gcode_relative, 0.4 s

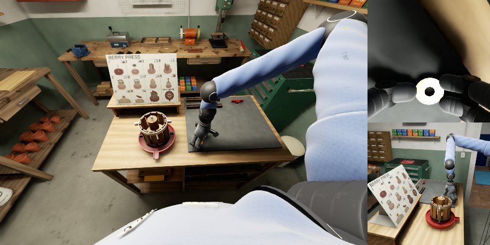R 503 -190 877, -3 5 -100, -65 76 6, 28, tips 0 -27 159, 15 23 161, -15 25 161. Base. Head -10 50. Camera 132 -20 1544, 63 -11 -77, -18 -98 0

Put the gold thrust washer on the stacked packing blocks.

G91 G1 X-1.1 Y-0.3 Z-0.9 A0.0 B0.0 C0.0 S11.5
M100 (thumb) 0.0 7.8 -3.4
M100 (index) 0.0 0.5 -1.5
M100 (middle) 0.0 -5.9 -2.1
